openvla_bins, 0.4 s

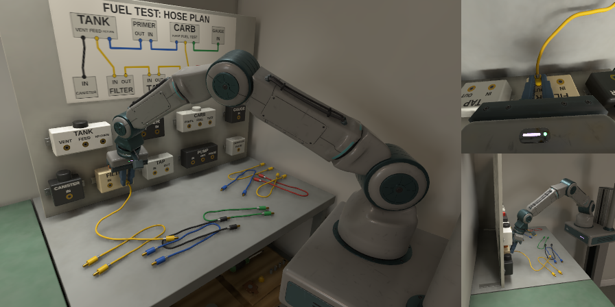R -339 89 887, -26 77 58, -76 21 -62, 12. Camera 509, 4 -93 -37

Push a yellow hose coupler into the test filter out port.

132 130 127 126 129 126 0
